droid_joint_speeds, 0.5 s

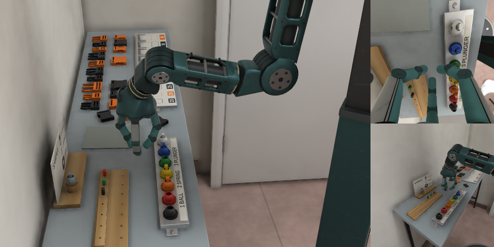R joints -38 -1 106 -27 -75 -138, 382 174 67, 0 0 -100, -100 7 0, 23, tips 0 -20 152, 17 10 152, -17 10 152. Torso joints 769. Base. Camera -186 1033 738, 39 -77 -51, -89 -46 0

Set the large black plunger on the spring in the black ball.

[-0.46, 0.56, -0.78, -0.24, -0.08, 0.55, 0.84, 0.000, 0.000, 0.000, 0.000, 0.000, 0.000, 0.000, 0.000, 0.000, 0.000, 0.000, 0.000, 0.000]
